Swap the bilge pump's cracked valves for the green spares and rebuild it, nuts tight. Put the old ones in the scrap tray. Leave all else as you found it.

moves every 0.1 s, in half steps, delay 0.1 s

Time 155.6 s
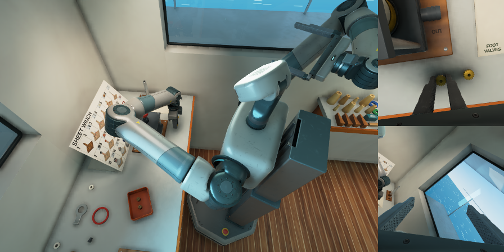C555 R584597404429508570548433557128e655590438 L479738415500600500509500600024e437636348

L489360492
L480358492
L470360490
L457366486
L442374482
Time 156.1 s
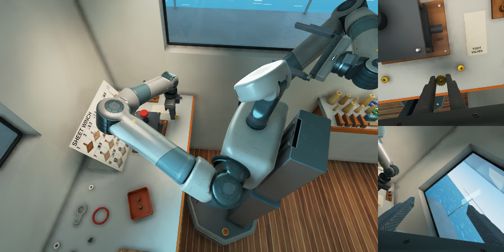C555 R584597404429508570548433557128e655590438 L476715414500600500509500600024e437624343

L425398476
L412426475
L418468475
L432502481
L457520486e487512482
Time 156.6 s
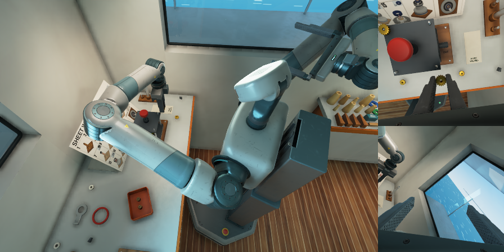C555 R584597404429508570548433557128e655590438 L461696410501600500510500600024e433617330

L479520493501500501500
L493512496
hold
hold
hold
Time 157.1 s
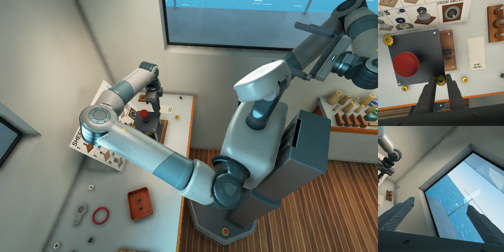C555 R584597404429508570548433557128e655590438 L457699409500600500510500600024e432618329

hold
hold
L500504500500516500500
L501510501500532500500
L501514501500546500500
L503514500500550500500
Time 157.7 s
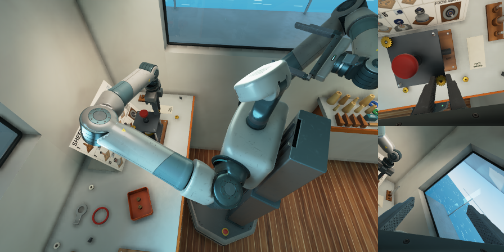C555 R584597404429508570548433557128e655590438 L457701410500600500518500598024e432619330

L501512499500552500500
L501510499501548501500
L500506497501536501500
hold
hold
